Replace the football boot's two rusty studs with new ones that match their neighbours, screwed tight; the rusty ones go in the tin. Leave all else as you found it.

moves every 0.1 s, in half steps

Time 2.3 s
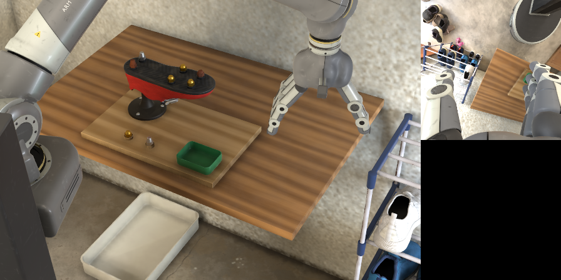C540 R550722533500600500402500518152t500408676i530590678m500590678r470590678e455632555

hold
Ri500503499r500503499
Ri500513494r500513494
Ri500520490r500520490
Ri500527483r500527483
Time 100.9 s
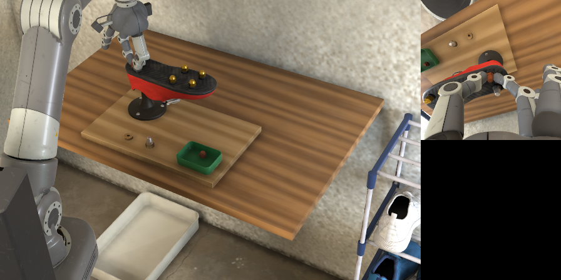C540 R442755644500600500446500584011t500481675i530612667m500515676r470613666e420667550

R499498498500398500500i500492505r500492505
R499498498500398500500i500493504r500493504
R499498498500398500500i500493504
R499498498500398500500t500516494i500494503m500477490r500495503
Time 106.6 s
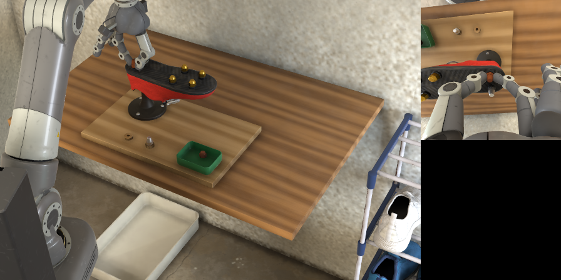C540 R442755644500600500416500555010t500480674i530608669m500514676r470610668e422667550

R502498499500398500500t500521491i500492505r500492505
R502498499500400500500t500520491i500492505m500471485r500492505
R500498500500402500500t500516493i500495503m500476488r500494503
R503498501500412500500t500507498i500501499m500489496r500500499
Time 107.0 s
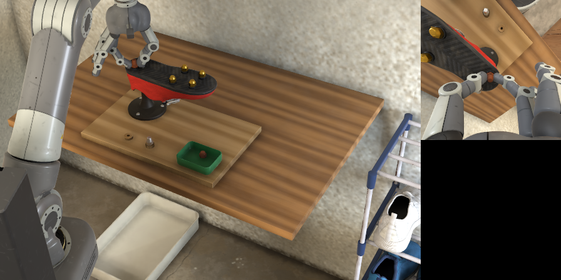C540 R442755644500600500402500480010t500481674i530599675m500514676r470600674e426667548

R503498501500428500500t500499500i500505497m500501500r500505497
R501498502500478500500t500498500m500501500
R501500502500536500500t500497500m500502500
R498500501500574500500
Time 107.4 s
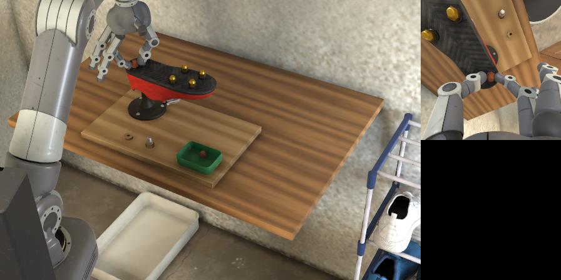C540 R442755644500600500407500464016t500479675i530603672m500517677r470605671e427667548

R500500500500592500500m500500499
R500500500500600500500t500500499
R501500502500602500500t500501500
R501500502500602500500
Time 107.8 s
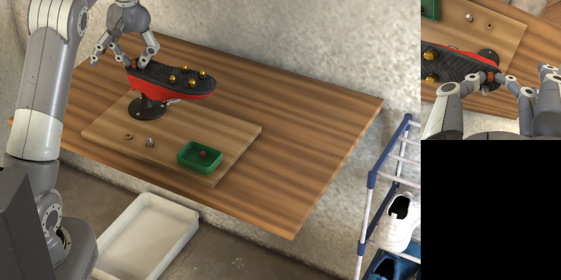C540 R442755644500600500407500537017t500477675i530604672m500518676r470605671e423667549

R500500500500602500500t500501500
R500500500500604500500t500497501i500521485m500499502r500519486
R502498499500602500500
R500498500500596500500m500498501
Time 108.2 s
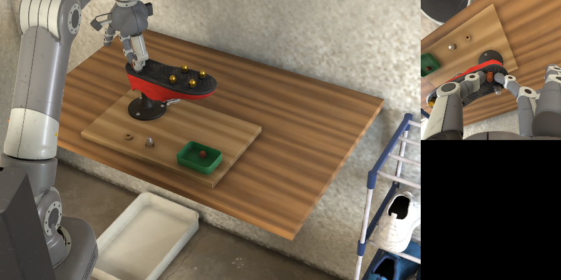C540 R443755644500600500461500592019t500476675i530620661m500518678r470619662e419667550

R500500500500582500500t500508498i500503497m500490496r500503497
R502500499500550500500t500519494i500497503m500476489r500495504
R502500499500492500500t500526489i500493506m500465480r500492506
R500500500500442500500t500523490i500492506m500469482r500492506
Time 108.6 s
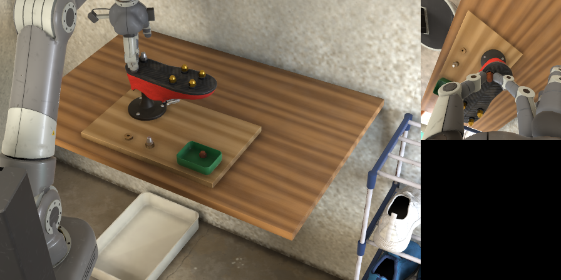C540 R443755644500600500498500600011t500479675i530622660m500514676r470620661e417667551

R500500500500414500500t500521491i500492506m500470484r500492506
R500498500500402500500t500519493i500492506m500473487r500492505
R500498500500396500500t500518493i500492505m500474488r500492505
R500500500500396500500i500492505m500475488r500492505
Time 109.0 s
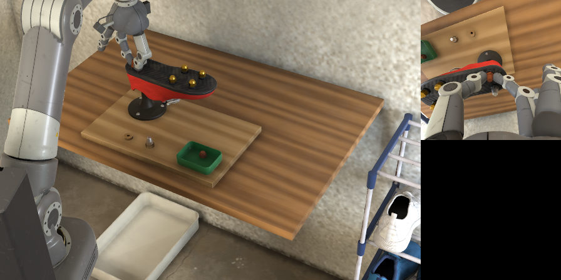C540 R442755644500600500429500570010t500480675i530610669m500514677r470609668e421667550

R500500500500398500500t500516493i500493504m500476488r500492505
R500500500500398500500t500515494i500492504m500478490r500492505
R502500499500398500500t500514495m500479491r500491504
R502500499500402500500t500511496m500482493r500494503
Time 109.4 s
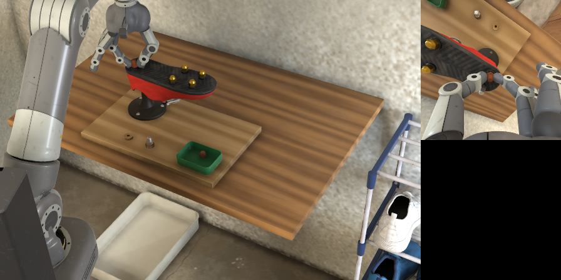C540 R442755644500600500400500499011t500480675i530600674m500514677r470599674e425667549

R501500502500412500500t500505498i500501500m500492497r500501500
R503500501500426500500t500499500i500504498m500500499r500506497
R501500502500454500500t500498500m500501500
Rt500497500m500502500
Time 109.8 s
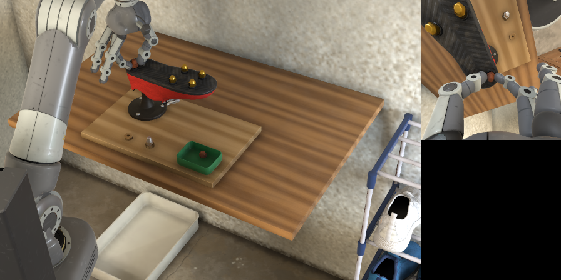C540 R442755644500600500415500447015t500479675i530603673m500517678r470601673e427667548

R500502500t500496500m500502500
hold
Rt500499500m500501499
Ri500508495m500503500r500508495
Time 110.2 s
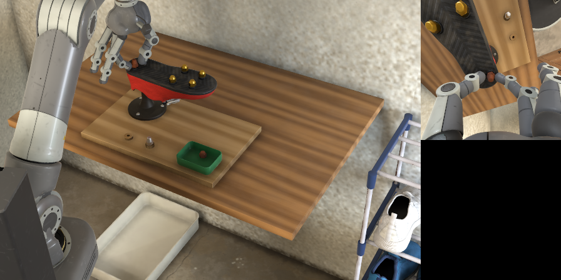C540 R442755644500600500415500447020t500476675i530604672m500519677r470603672e428668548

R500500500500510500500t500499500i500514491r500514492
R500500500500538500500i500515490m500503501r500517489
R500498500500564500500i500512491m500502501r500512491
R498498501500584500500t500499501i500507494r500507494
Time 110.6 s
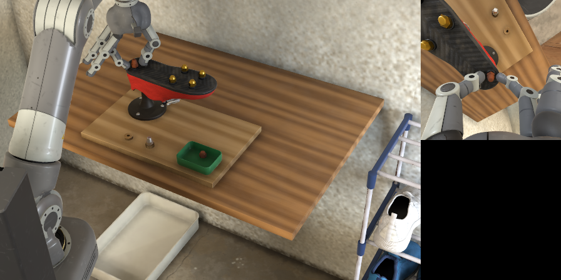C540 R442755644500600500402500480024t500475675i530621661m500522678r470620661e426667548

R501500502500596500500i500505496m500501500r500505496
R501500502500600500500m500501500
R500500500500602500500
R500500500500602500500
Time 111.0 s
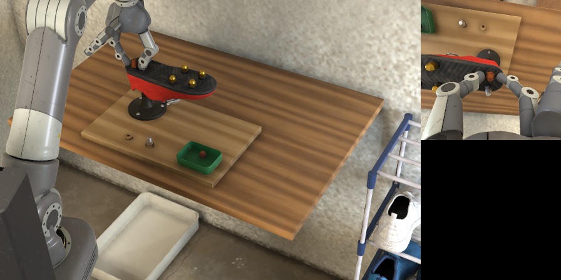C540 R443755644500600500416500555025t500474676i530624657m500523678r470624657e422667550

R500500500500602500500t500504500m500497500
R501498502500602500500t500506500m500495500
R500498500500602500500t500506500m500495500
R502500499500590500500t500501500m500498500
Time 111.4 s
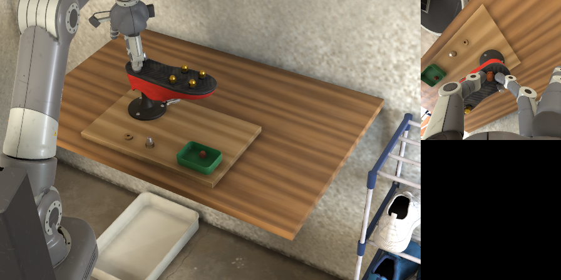C540 R443755644500600500479500598018t500478677i530624657m500518678r470624657e418667551

R500500500500572500500t500505498i500499501m500494498r500498501
R498500501500522500500t500511495i500495504m500486494r500495504
R498500501500464500500t500516493i500492506m500479490r500493506
R496500501500424500500t500516493i500493506r500492506
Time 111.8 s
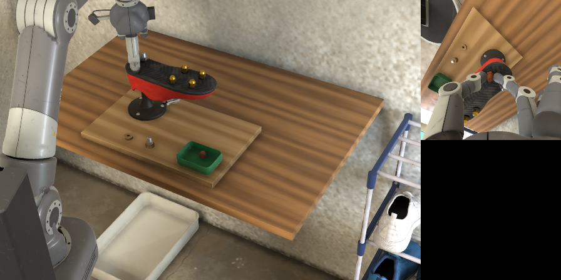C540 R443755644500600500480500598012t500480675i530618662m500515676r470619662e418667551

R496498501500404500500t500517493i500492506m500478490r500492506
R498498501500396500500t500518492i500492506m500477489r500492506
R497498499500394500500t500519492i500492506m500475488r500492505
R497498499500396500500i500492505r500492505
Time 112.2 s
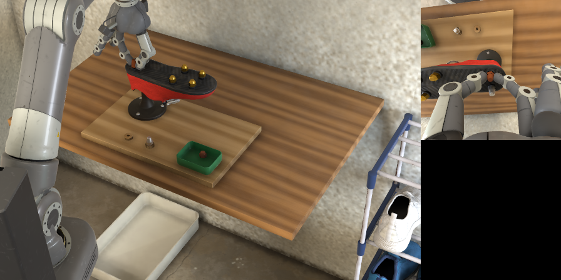C540 R443755644500600500417500555011t500480675i530610669m500514676r470608669e421667550

R497498499500396500500t500519492r500492505
R499498498500398500500i500497502r500492505
R499498498500400500500i500496502r500492504
R501498497500406500500t500511496i500497501m500485494r500497501
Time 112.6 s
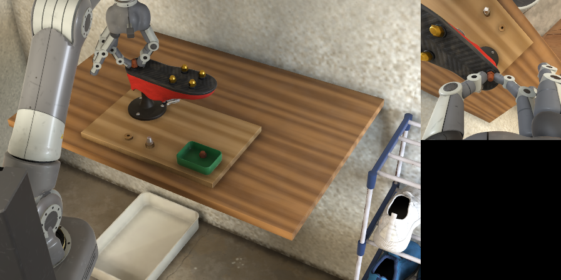C540 R442755644500600500402500480011t500480675i530603673m500515676r470599675e425667549

R501498497500420500500t500502499i500499500m500497499r500504498
R501498497500452500500t500499500i500503498m500501500r500506497
R502498499500508500500t500497500i500503499m500502500
R500500500500556500500t500497500m500502500
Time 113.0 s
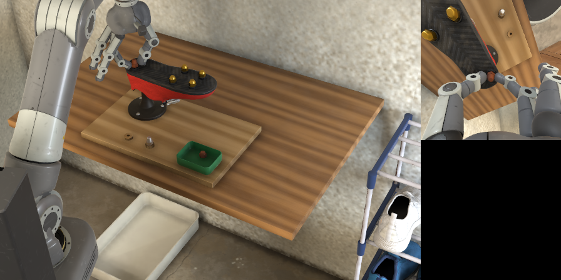C540 R442755644500600500407500464016t500478675i530605672m500518677r470604672e427667548

R500500500500584500500
R500500500500596500500t500499500
R501500502500600500500t500499500i500504497m500502500r500505497
R501500502500602500500
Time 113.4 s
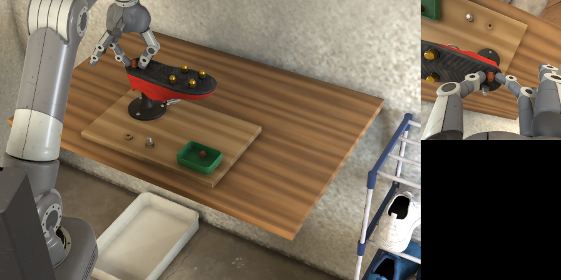C540 R443755644500600500407500537020t500476675i530607671m500519677r470607670e423667549

R501500502500604500500
R500498500500604500500t500502500i500517487m500499501r500517487
R500498500500602500500t500504500m500498501
R500500500500602500500m500497501
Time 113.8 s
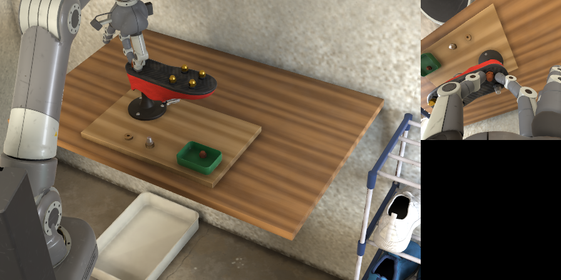C540 R443755645500600500461500592018t500478676i530623659m500519678r470622659e419667550

R500500500500590500500t500501500m500499500
R500500500500572500500t500507497i500499501m500489495r500498502
R498500501500522500500t500515494i500495504m500478490r500493506
R498500501500464500500t500520491i500491507m500472486
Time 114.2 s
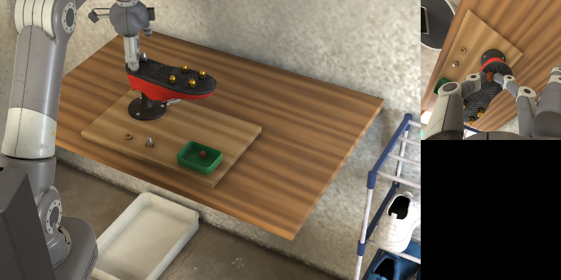C540 R443755645500600500499500600013t500479675i530622659m500515676r470621660e417667551

R498498501500424500500t500521491i500492506m500472486r500492506
R498498501500404500500t500521491i500492506m500472486r500492506
R497498499500398500500i500492505r500492506
R499498498500398500500i500492505r500492505
